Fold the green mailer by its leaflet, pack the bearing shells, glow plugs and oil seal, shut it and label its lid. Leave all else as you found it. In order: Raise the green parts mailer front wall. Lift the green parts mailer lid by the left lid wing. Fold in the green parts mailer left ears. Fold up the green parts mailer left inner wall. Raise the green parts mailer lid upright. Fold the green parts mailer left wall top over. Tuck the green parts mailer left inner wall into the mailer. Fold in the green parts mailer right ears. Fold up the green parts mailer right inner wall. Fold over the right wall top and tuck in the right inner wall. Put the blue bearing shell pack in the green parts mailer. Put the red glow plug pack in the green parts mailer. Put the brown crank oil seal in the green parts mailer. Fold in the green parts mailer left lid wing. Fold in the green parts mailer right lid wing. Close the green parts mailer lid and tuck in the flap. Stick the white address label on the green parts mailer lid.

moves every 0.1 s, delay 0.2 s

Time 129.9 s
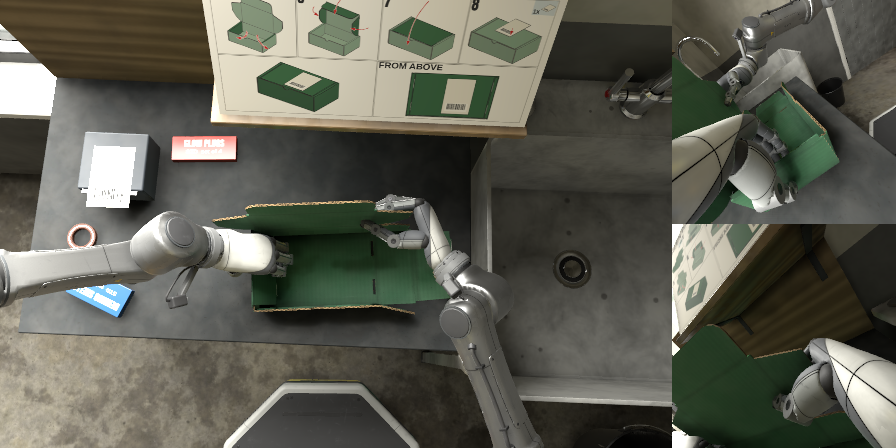C578 R516739305406528519518494598000t517540633i524552635m504554634r488555632e578725184 L468761287505600500400505498030t515472633i525427635m506425635r489428631e384655260

Rt495536482 L497505500500500499500t499491498i499508498m500504499
Rt495536482 L497505500t499491498i499509498m500504499r500503499
Rt495536482 L496506500t498490498r500503499
Rt495536482i493473483 L496505501t498490497i499509498m500504499r500503499
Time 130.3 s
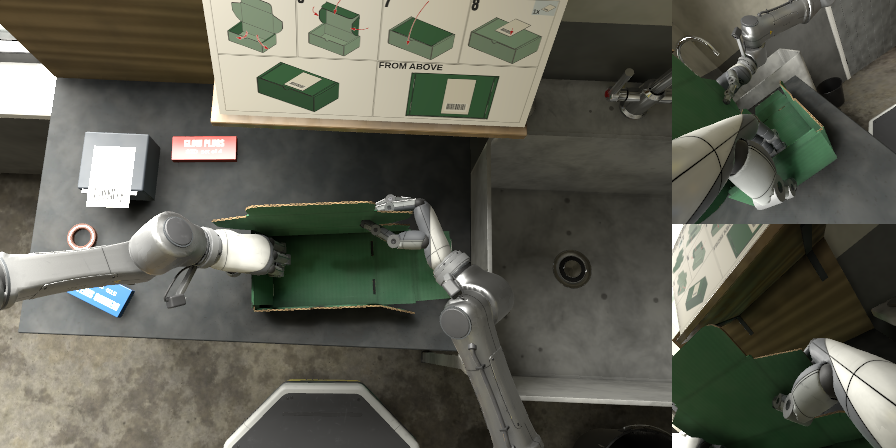C578 R516739305406528519517494598000t517540633i524552635m504554634r488555632e578725184 L467763287506600500400506498023t516468633i525429634m506428634r489430631e383656259

Rt495536482 L496505501t498490497i499509498m500504499
Rt495536482 L496506501t497490497i499510498m500504499r500503500
Rt495536482 Lt497490498i499510498m500504500
Rt495536482r501493497 Lt496490497i499510497r500503499
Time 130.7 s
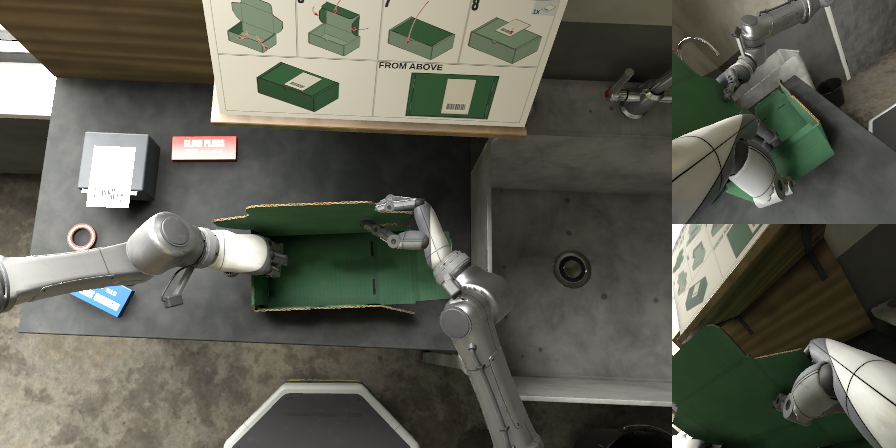C578 R516739305406528519517494598000t517540633i524552635m504554634r488555632e578725185 L466764287506600500400506499015t517463632i524432634m506431633r489432630e383658258

Rt495536482 L499503500501500499500t496489497i499510497m500504500r500504499
Rt495536482 Lt496488496i499511497m500505499
Rt495536482r500493497 L499502500500500500500t496487496i499511497
Rt495536482 Lt496485495i499511497m500504499r500503499
